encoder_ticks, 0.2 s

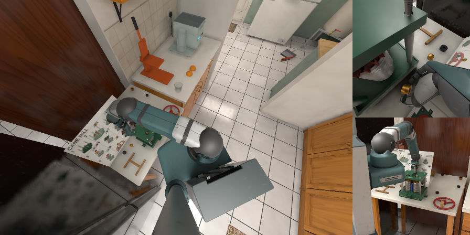R joints -46 79 65 57 -93, 416 325 28, 25 -61 -75, -75 36 -55, 23, tips 15 20 124, 16 73 126, 7 43 74. Torso joints 858. Base. Camera -2 151 929, 41 -15 -90, -35 -94 0
1519,2951,2786,2698,993,23,15,20,124,16,73,126,7,43,74,858,0,0,2048

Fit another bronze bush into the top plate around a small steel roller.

1519,2953,2784,2697,993,18,15,26,124,16,67,126,7,43,74,858,0,0,2048
